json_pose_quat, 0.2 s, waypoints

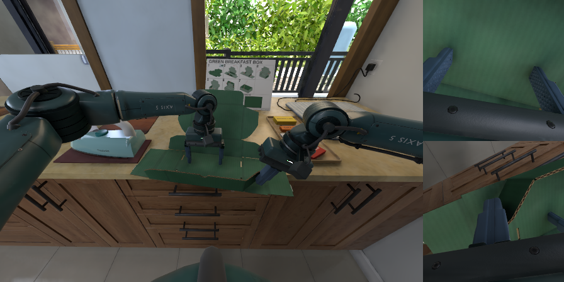R 372 -137 948, 5 37 -93, 15 91 38, 0. L 485 25 915, -6 0 -100, 6 100 0, 99. Base. Head 0 36. Camera 115 0 1267, 81 0 -59, 0 -100 0
{"right": {"position": [0.372, -0.137, 0.948], "rotation": [0.012, 0.078, 0.978, 0.193], "gripper": 0.000}, "left": {"position": [0.485, 0.025, 0.915], "rotation": [0.030, -0.030, -0.999, -0.002], "gripper": 0.099}, "base": [0.000, 0.000, 0.000], "head": [0.002, 0.628]}

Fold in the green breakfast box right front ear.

{"right": {"position": [0.402, -0.097, 0.948], "rotation": [0.018, 0.106, 0.976, 0.192]}, "left": {"position": [0.483, 0.025, 0.902], "rotation": [0.038, -0.030, -0.999, -0.007], "gripper": 0.100}}
